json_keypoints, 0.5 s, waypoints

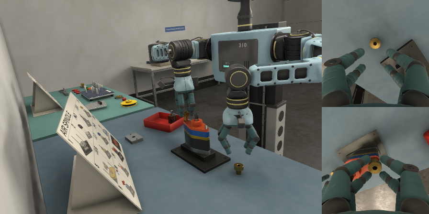R 470 18 1018, 0 0 -100, -55 -83 0, 16, tips 19 -16 131, 19 16 131, -19 16 131, -19 -16 131. L 465 231 941, 0 0 -100, 63 -78 0, 39, tips 19 28 131, 19 -28 131, -19 -28 132, -19 28 131. Base. Camera 1025 597 1297, -58 -76 -30, -77 63 -11
{"right": {"points": [470.8, 18.0, 1138.4, 480.5, 33.3, 1018.4, 460.4, 3.2, 1018.4], "thumb": [18.6, -15.9, 131.4], "index": [18.6, 16.5, 131.4], "middle": [-18.6, 16.0, 131.0], "ring": [-18.6, -15.5, 131.1]}, "left": {"points": [465.4, 230.8, 1060.9, 483.9, 207.7, 940.9, 446.3, 253.7, 941.0], "thumb": [18.6, 27.7, 130.7], "index": [18.6, -27.9, 130.9], "middle": [-18.6, -28.3, 131.5], "ring": [-18.6, 27.7, 130.8]}, "base": [0.0, 0.0, 0.000]}

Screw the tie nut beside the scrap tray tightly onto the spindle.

{"right": {"points": [471.0, 17.8, 1138.4, 476.5, 26.9, 1018.4, 464.8, 9.5, 1018.4], "thumb": [18.6, -9.9, 131.6], "index": [18.6, 6.8, 131.4], "middle": [-18.6, 8.0, 131.0], "ring": [-18.6, -7.6, 131.2]}, "left": {"points": [465.6, 230.6, 1061.0, 484.0, 207.6, 940.9, 446.5, 253.6, 941.0], "thumb": [18.6, 28.2, 130.5], "index": [18.6, -27.7, 130.9], "middle": [-18.6, -28.2, 131.6], "ring": [-18.6, 28.1, 130.8]}, "base": [-0.1, -0.1, 0.000]}
